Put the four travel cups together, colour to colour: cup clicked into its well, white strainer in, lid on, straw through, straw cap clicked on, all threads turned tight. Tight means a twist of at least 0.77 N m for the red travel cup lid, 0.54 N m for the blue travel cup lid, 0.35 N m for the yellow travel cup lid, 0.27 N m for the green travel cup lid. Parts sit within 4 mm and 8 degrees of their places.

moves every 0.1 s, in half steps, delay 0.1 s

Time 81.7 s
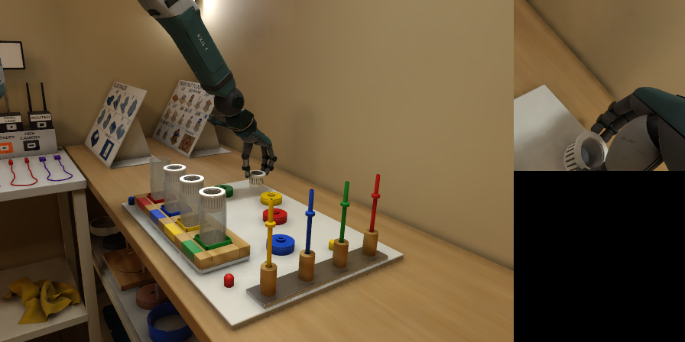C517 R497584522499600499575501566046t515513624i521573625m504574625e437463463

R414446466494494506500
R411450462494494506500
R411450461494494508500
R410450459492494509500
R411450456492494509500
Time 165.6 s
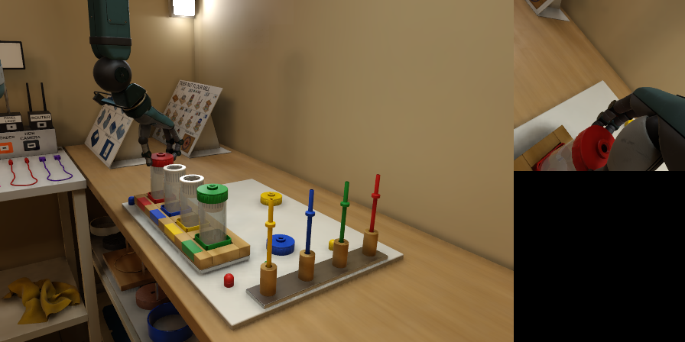C517 R440569489498600502568500573050t507515624i523578626m505581624e419429459

R504502492523544520500
R504504492525544519500t522542486
R504502492517532513500
Rt526543486m499480497
hold
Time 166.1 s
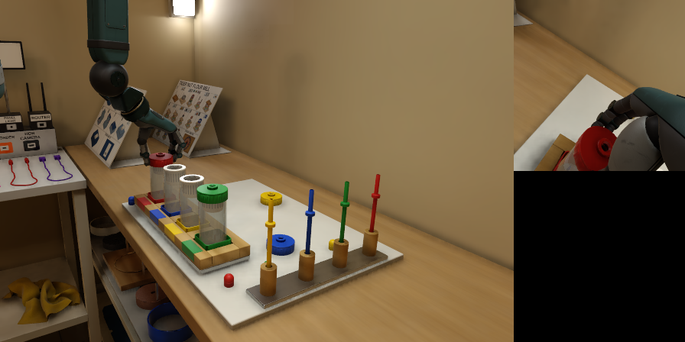C517 R439569490488597519585500552049t503516623i523577626m505583624e421430459

hold
R507504489508516506500
R507504489513522508500
R507504489513520506500
hold
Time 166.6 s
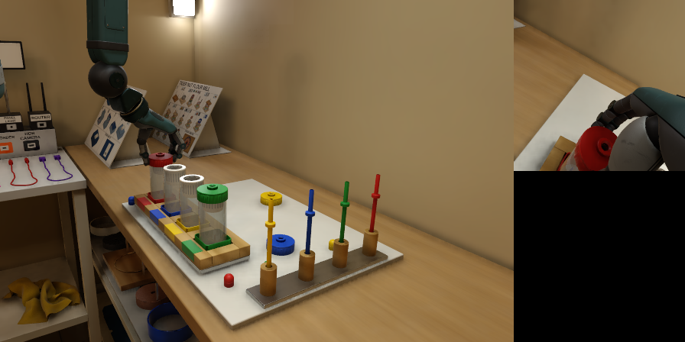C517 R439569490487596524588500547049t503516623i523577626m505583625e421431460

Rt528542485i496474492m498479495
hold
hold
R508502487508516506500
R509504484515524508500
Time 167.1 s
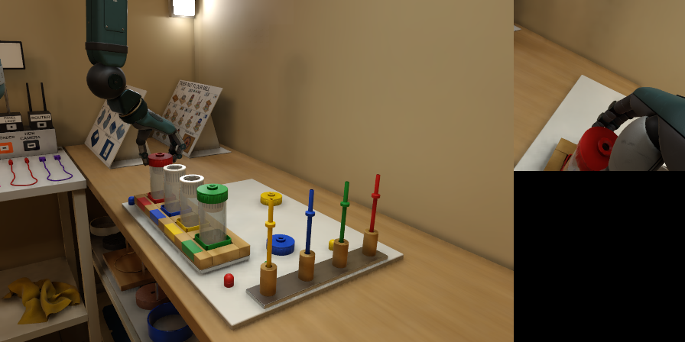C517 R439569490487595527590500544049t503516623i522577626m504583624e421432460

hold
R510502486508514504500
hold
hold
Rt519533492i498481495m498484498
Rt509511500i499493499m499494500
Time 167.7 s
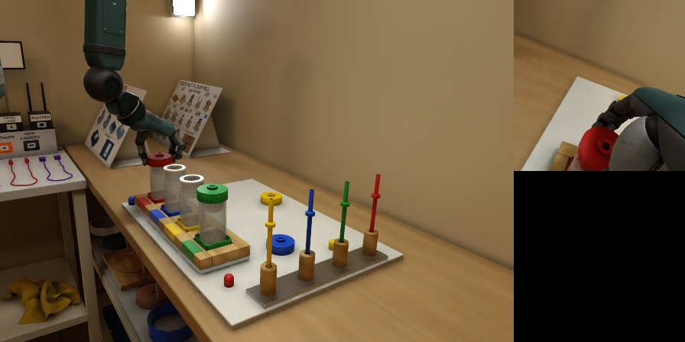C517 R439569490487594532592500540049t501516622i522577626m504584624e422433461

Rt501499500i500501500m500501500
Rt502497500i500504500m500503500
Rt502495500i499506500m500504500
R508502491t509484501i499515499m500515500
R504500494500502500500t513484502i499514499m500513501
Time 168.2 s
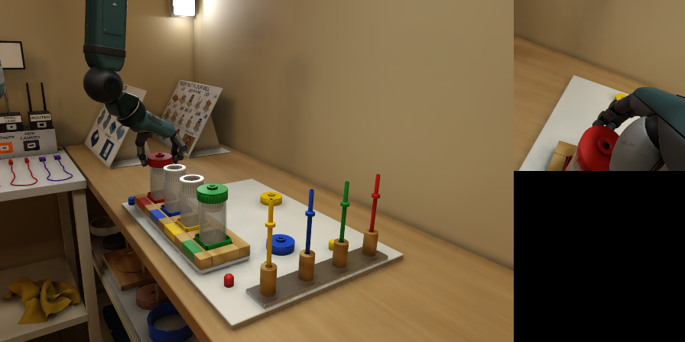C517 R440569489487593534593500536065t503508622i522585626m504591625e423433460

R503500497t511492502i499507500m500505501
R502498499t506501501i499500500m500495500
R502482499t503504500i500497500m500492500
R502462499
R505434503499498498500t501501500
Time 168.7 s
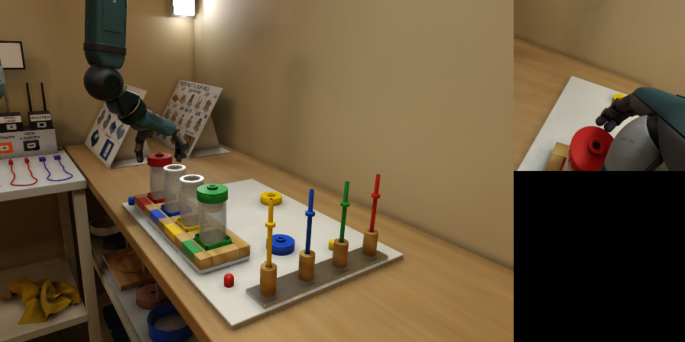C517 R440566488487593533593500536074t514502624i521591625m504591625e422429458

R516420509497496497500
R541444522490488491500
R567484536485480486500
R584522541482478483500
R587542540482478483500
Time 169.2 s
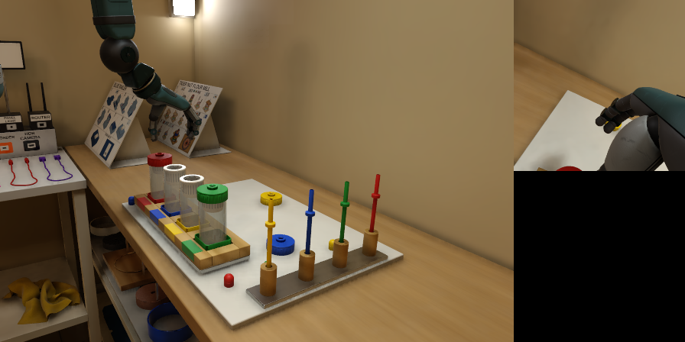C517 R453557495493597523588495547073t515502624i521590625m504591625e419422452

R587550534482478483500
R586548530482478483500
R589550527482478483500
R591550524482478483500
R590550522482478483500
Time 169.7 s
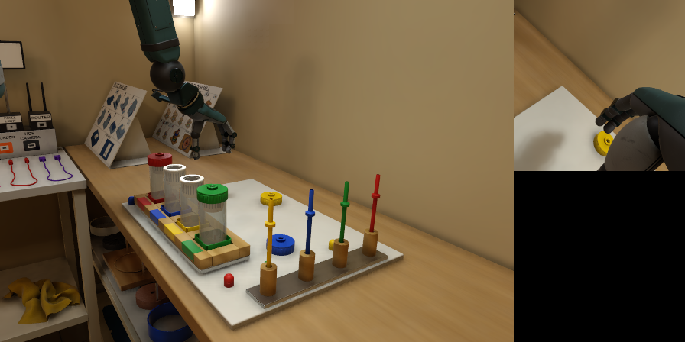C517 R476570503504600506576493565073t515502624i521590625m504591625e430437457

R591548520482478483500
R592548515482480485500
R591548514482480485500
R590548510482480485500
R583546508482480485500
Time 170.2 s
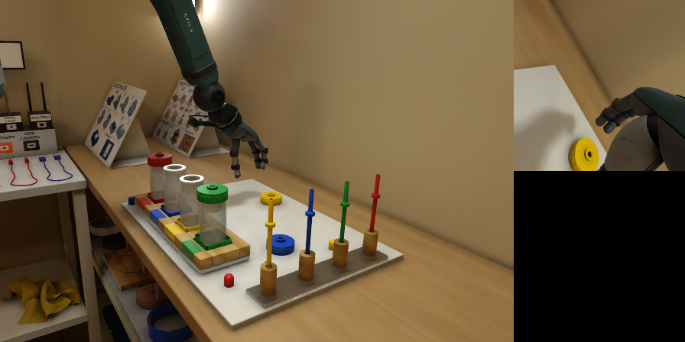C517 R500583507518598491561496579073t515502624i521590625m504591625e439457458

R565534505488486489500
R545522502491490492500
R522510501
hold
hold
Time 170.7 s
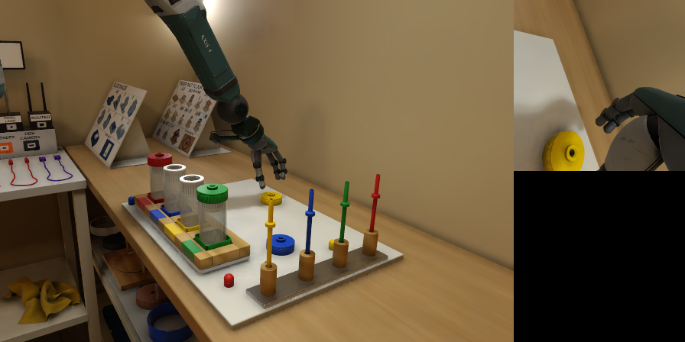C517 R510588508525596485555499584073t515502624i521590625m504591625e442466458

hold
R500514500
R500528500
R500546500
R498552501
R498546501
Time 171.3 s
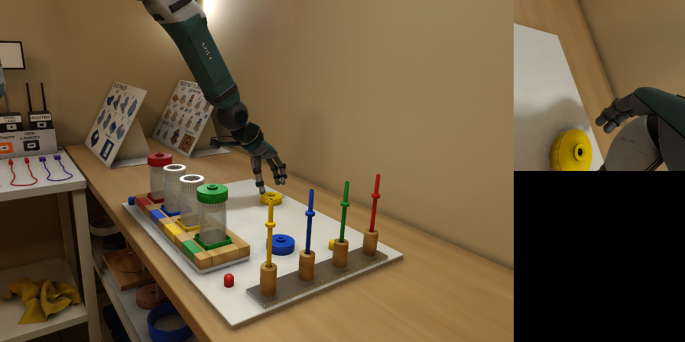C517 R510595508524596486555499584073t515502624i521590625m504591625e443474458

R500530500
R500516500
hold
hold
hold
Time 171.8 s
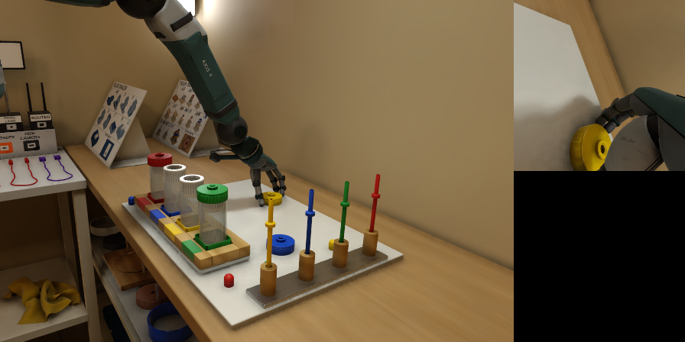C517 R510600508525596486555498584073t515502624i521590625m504591625e443478458

Rt500506500i500494500m500495500
hold
Rt500506500i500494500m500495500
Rt500505500i500494500m500495500
Rt500505500i500494500m500495500
Rt500505500i500495500m500495500
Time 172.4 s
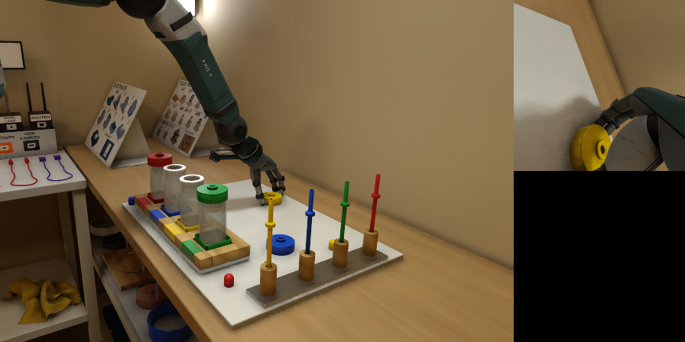C517 R510600508525596486555498584059t515510624i521583625m504584625e443478458

Rt500504500i500495500m500495500
Rt500501500i500499500m499500500
Rt500505500i500497500m500499500
Rt501509500i500495500m500498500
R499498498t501510500i500494500
R499480498i500493499m500496499
R499456498t500509499m500495499
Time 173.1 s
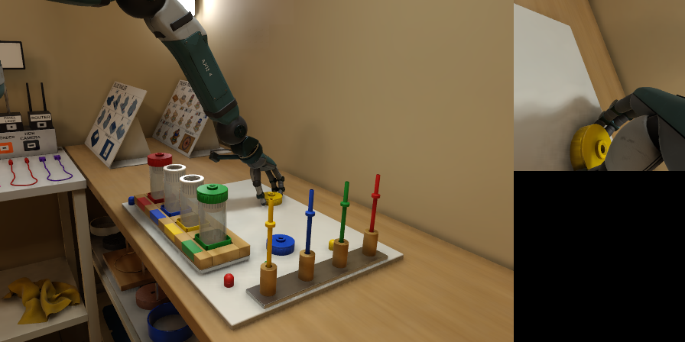C517 R510600508525596486555499584054t515513625i521581625m504582626e443477458

R496426487
R486408471500502500500i500494500
R470410449500504500500
R457426430500506500500
R448444416500508500500
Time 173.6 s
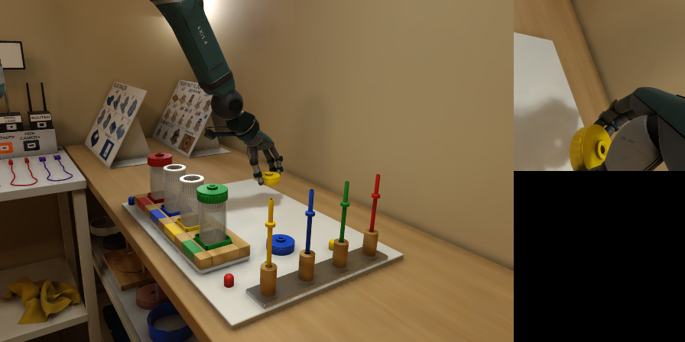C517 R505580500525596486556498583053t515512624i521580625m504581625e440453454

R444456409499508503500
R439462407499508503500
R435462408498508501500
R434462410500508500500
R431462414501510502500
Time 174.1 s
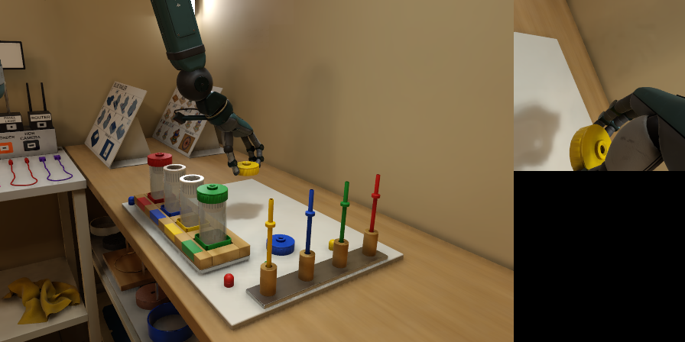C517 R490569478524596484562498579053t515512624i521580625m504581625e436434445

R429462416499510503500
R428464417498508501500
R424464420498508501500
R429470427498508501500
R449496448498506501500
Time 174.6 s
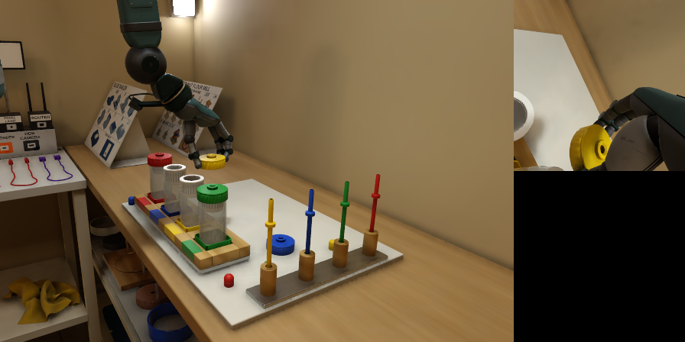C517 R471559457522596482568498574053t515512624i521580625m504581625e429420435

R473520471
R492522488
hold
hold
hold
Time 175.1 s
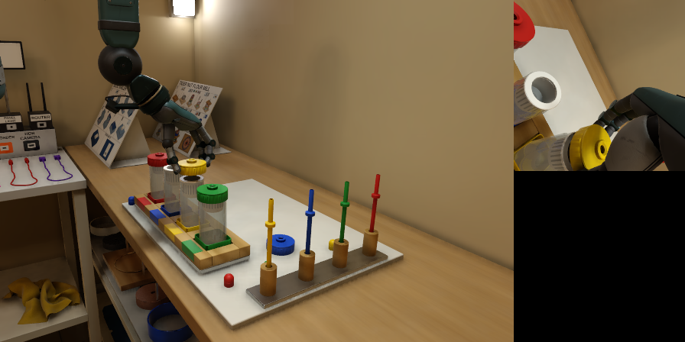C517 R466561451522596481569499572053t515512624i521580625m504581625e431422435

R501510502503504501500
R501520502505506503500
R500524500
R500522500
R500522500
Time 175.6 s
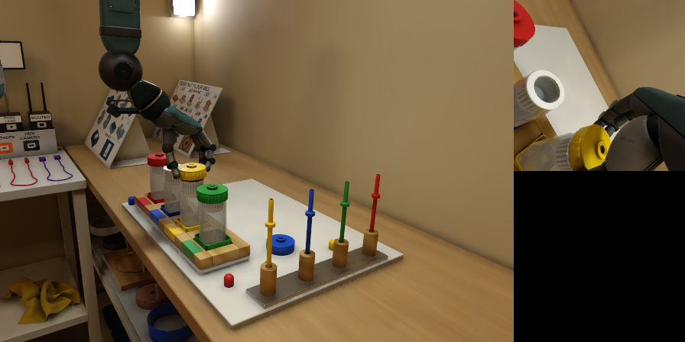C517 R466565451520596482571498570053t515512624i521580625m504581625e435426436

R500518500
R500510500
R500504500
hold
hold
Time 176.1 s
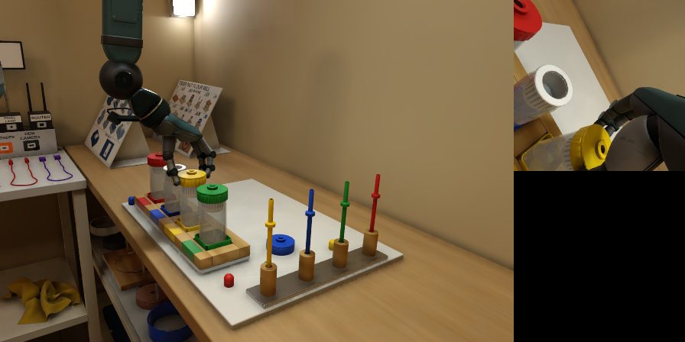C517 R466568451521596483571498570053t515513624i521580625m504581625e436429437

R502502499503504501500t500512499i499492499
R502502499509514508500t500518498i499489499m501494499
R507502496528544520500t500519497i499488498m501493499
R509502490548576530500t502520497
R508502487563594529500
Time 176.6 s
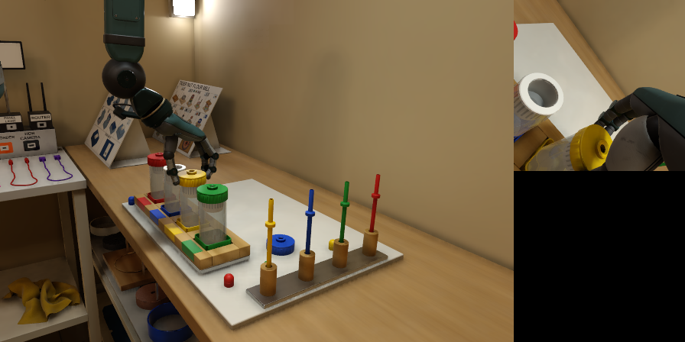C517 R466568451505600497589497546052t513513624i521580625m505580625e436428435

R504504486570596521500
R497508486577594508500
R496508487578582499500
R497506491553552495500
R498504494
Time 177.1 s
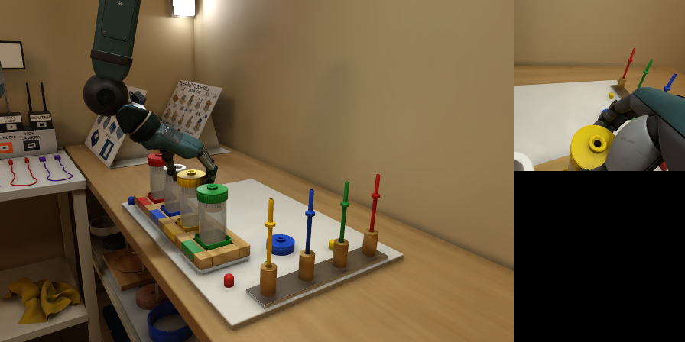C517 R466568450513585550597500475052t514513624i521580625m505580625e444438433

hold
R500502500503502501500
hold
Rt503520497m500493499
R498502501500500500500
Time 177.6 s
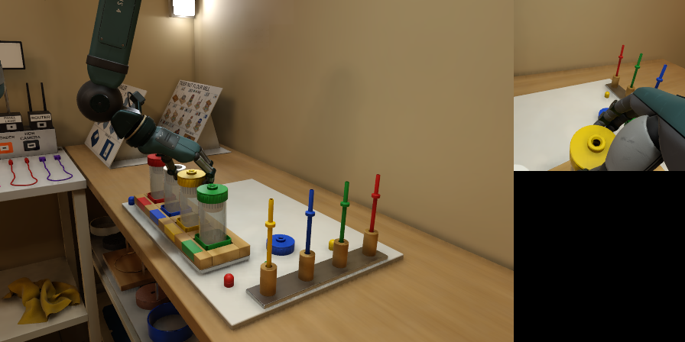C517 R466568450515584552596500473052t514513624i521580625m505580625e445439433

Rt502515498i499491499m500495499
Rt500505500i500497500m500498500
R501504502500500500500t500499500i500501500m500501500
R501502502498498501500t500497500i500503500m500503500
R501502502491492503500t499495500i500505500m500505500
R503498508466468505500t500495500i500506500m500506501
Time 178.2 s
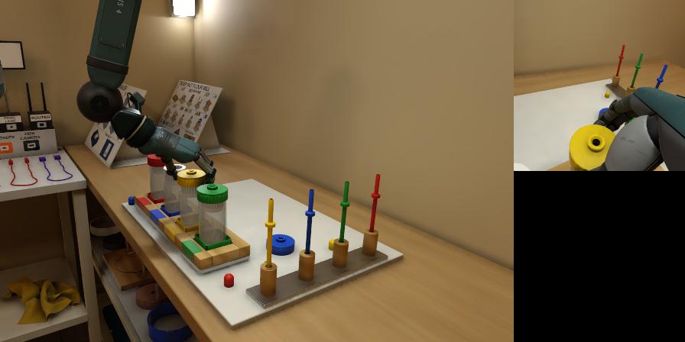C517 R466568450514585551597500474057t515510624i521582625m505583625e444438433

R504496511443442507500t500497500i500504500m500503501
R504492511433424502500
R499494511435418495500
R498496511440414484500
R493500511445414474500
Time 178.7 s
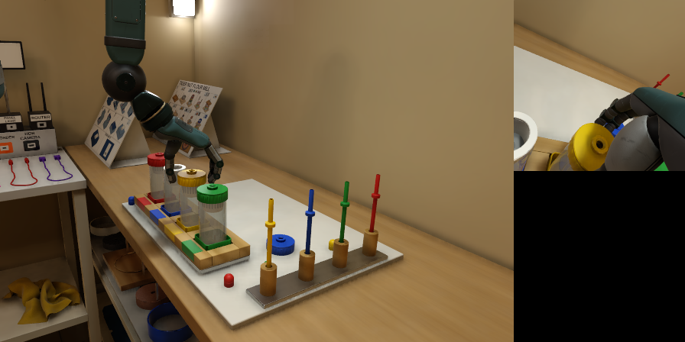C517 R466568451499600505595500532065t515507624i521587625m505586626e437428434

R491500510448414465500m499500500
R487504506451416455500
R486506503454422446500
R485508501461434441500
R491504499475460458500
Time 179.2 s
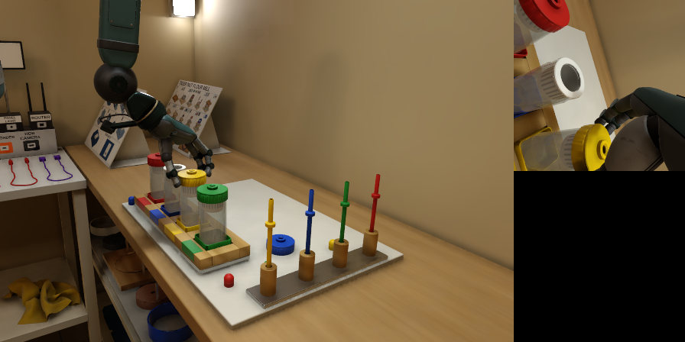C517 R465568451545586476548499588065t515507624i521587625m504586626e439435442

R497500499490484482500
R500500500
hold
Rt500505500i500495500m500495500
hold
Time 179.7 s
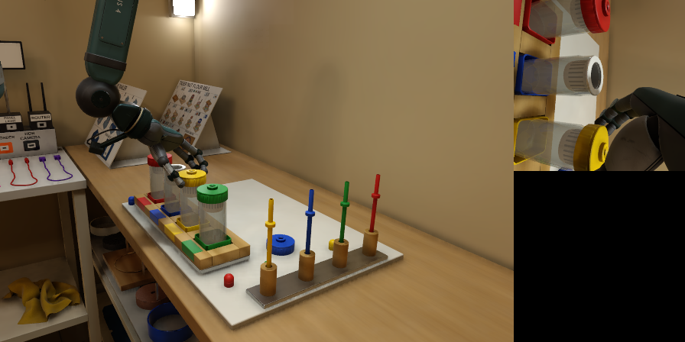C517 R465568451559577477536500593065t515507624i521587625m504586626e440438443

Rt500505500i500495500m500495500
R500500500501502502500t500505500i500495500m500495500
R500500500t500499500i500495500m500498500
R500500500501502502500t501504500i500498500
R500500500501502502500t501512499i500495499m500497499
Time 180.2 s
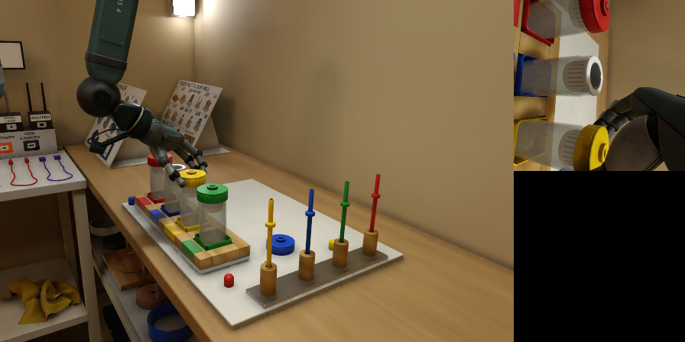C517 R465568451558578477537500593056t515510624i521580625m504581626e440438443

R502498499502504506500t501520498i500491499m500495499
R502498499506510513500t501519498i500489499m500494499
R508496499519532532500t502520497i500487498m501492498
R512494498534556550500
R514494497543572553500
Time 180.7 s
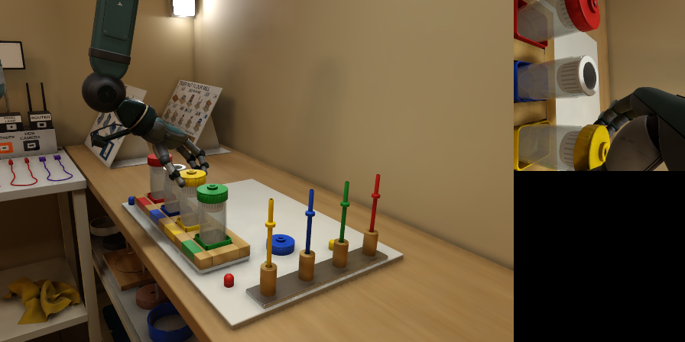C517 R466568451541588476552499586053t514512624i522580625m504580625e437431439

R511496496548580547500m500493499
R509498495551584538500
R506498494554586528500
R504500492559584518500
R501502489563582510500t505520498i498488499
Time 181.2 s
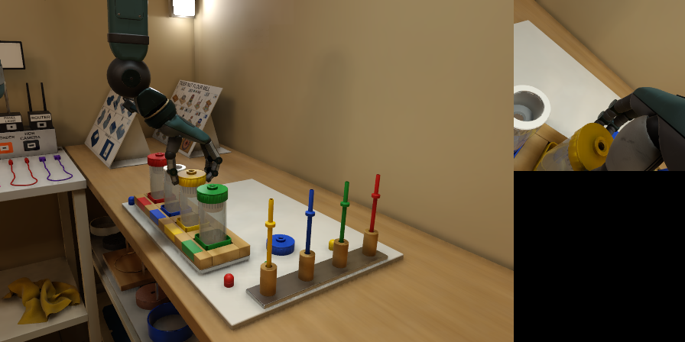C517 R466568451498600508596500528052t513513624i522580625m504579624e438429433

R497504491568578500500
R494506489568570494500
R496504493546544493500
hold
hold
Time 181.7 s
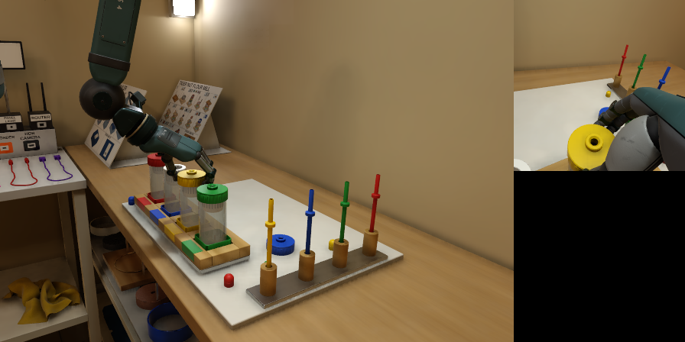C517 R466568450514585552596500473052t514513625i521580626m504579624e445439433

Rt505520497m500494500
Rt504515498i500490498m500496500
Rt501505500i500497500m500498500
Rt500499500i500501500m500501500
R499500503498498501500t500497500i500503500m500503500
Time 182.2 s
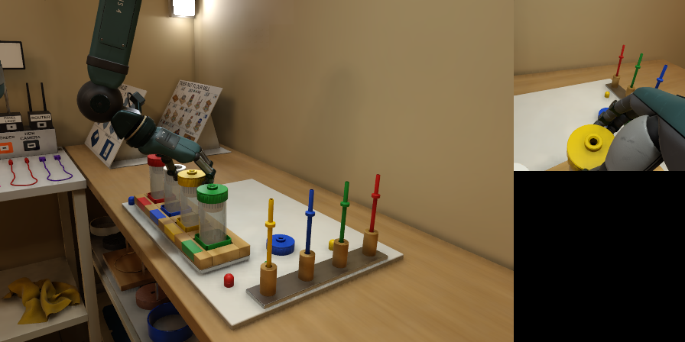C517 R466568450514584552596500473054t514512625i521580626m504580624e445439433

R499500504492492503500t500495500i500505500m500505500
R503498508468468505500t500495500i500506500m501507501
R506496511443442507500t501497500i500504500
R504494513433424502500m500502501
R498494511435416495500t501501500
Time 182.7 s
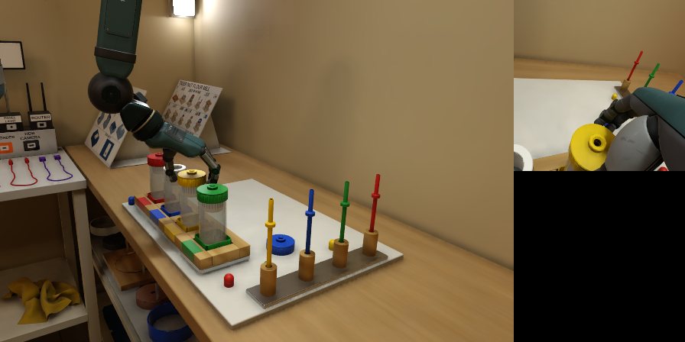C517 R467568451500596528600499502066t514506625i521587626m504587625e439430433

R495496510440414484500m500499500
R493498511445414474500
R492500509448414465500
R489504506452418457500
R486506503454424446500
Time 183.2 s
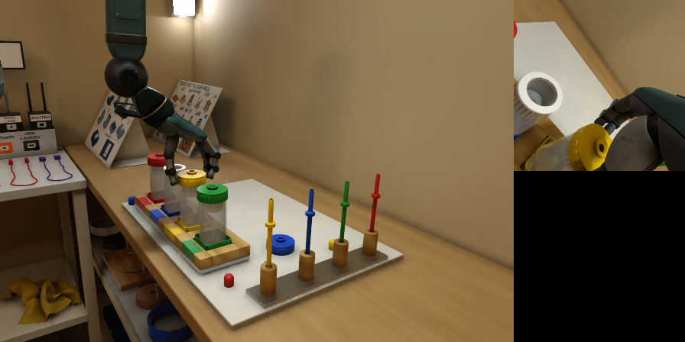C517 R466568451521596481570499572065t515507625i521587626m504587625e436429438

R485508501461432439500
R489504499475458458500
R496502499490484482500
hold
hold
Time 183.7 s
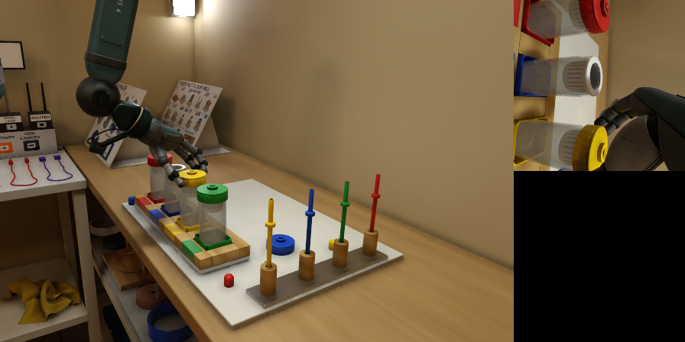C517 R465568451560577477536500593065t515507625i521587626m504587625e440438443

Rt500504500i500497500m500495500
R501500502501502502500
Rt500504500i500497500m500495500
Rt500504500i500496500m500495500
R500500500501502502500t500499500m500499500
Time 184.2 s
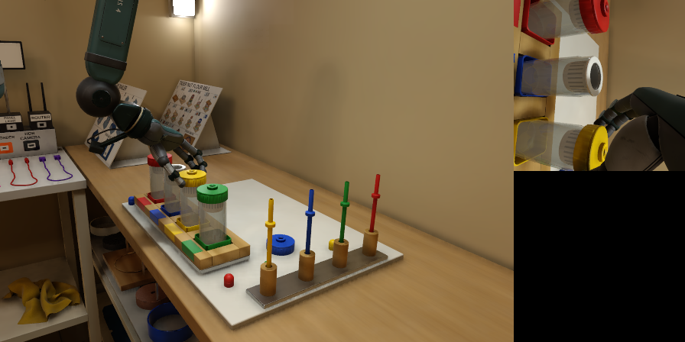C517 R465568451559578477537500593057t515510625i521583626m504581625e440438443

Ri500496500
R502498499502504506500i500495500m500501500
R504498499506510513500i500499500
R508496499519532532500t500507499i500497499m500497499
R510496499534556550500t501515499i500493499m500495499
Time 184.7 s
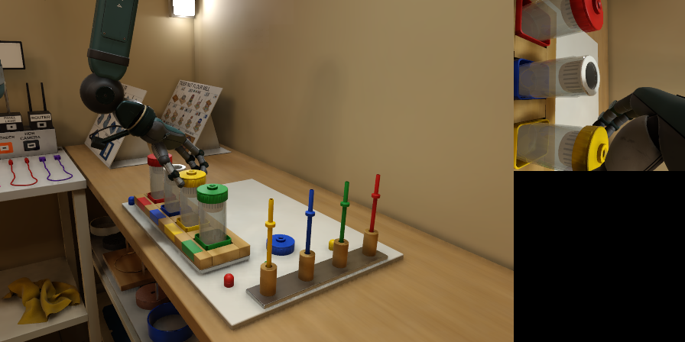C517 R465568451547585476547499588056t515509624i521580626m504581625e438434441

R514494497543572553500t501519498i499488498m500493499
R513494496546580548500
R511496494551584538500t502519498i499486498m500491499
R508498491554586528500
R503500491557584519500m500492499
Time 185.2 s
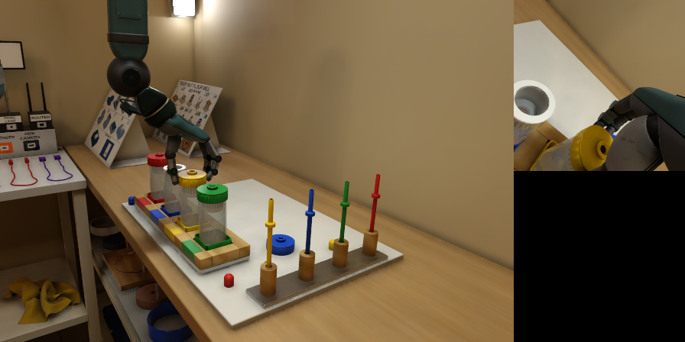C517 R466568451500600503593499536052t513512624i521577625m504579625e437428434

R501502489563582510500t504520497i500488498m500493499
R497506491568580500500
R494506489568570494500
R495504491546544493500
hold
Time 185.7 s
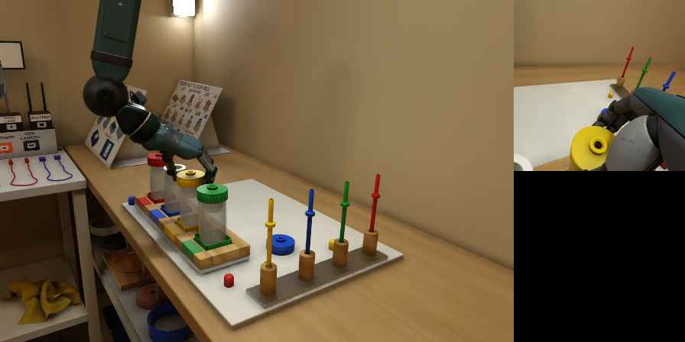C517 R466568450513585551597500474051t514512624i522577625m504579624e444438433

hold
hold
hold
Rt505520498i498489498
R499500504
hold
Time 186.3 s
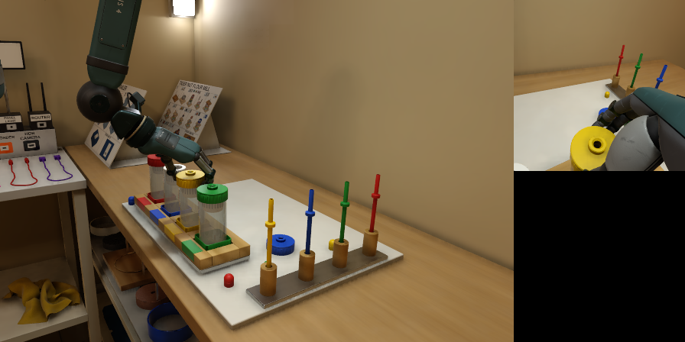C517 R466568450514584552596500473051t515512624i521577625m503579624e445439433

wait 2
Rt502510499i500494499m501497500
Rt499500500i501500500m500499500
R501500504499498503500t500498500i500502500m500502500
R501500504492492503500t500496500i499504500m500504500
R503498508468468505500t500495500i499509500m500507500
